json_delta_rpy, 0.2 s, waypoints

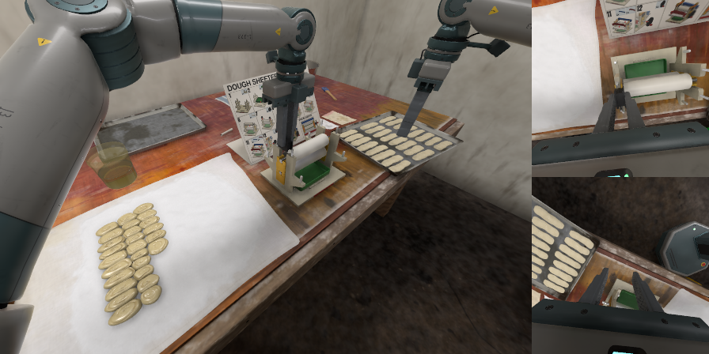R 650 -376 234, 0 1 -100, -82 57 1, 53. L 655 -57 193, 0 0 -100, 61 -79 0, 20. Base. Head 0 42. Camera 140 -2 516, 74 0 -67, 0 -100 0

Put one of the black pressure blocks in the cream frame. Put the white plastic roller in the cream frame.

{"left": {"position": {"x": -2.8, "y": 1.9, "z": -2.0}, "rotation": {"roll": 0.1, "pitch": -0.4, "yaw": 0.5}, "grip": 0.00}, "base": {"forward": -0.1, "left": 0.1, "turn_left": 0.0}, "head": {"pan": -0.1, "tilt": 0.0}}
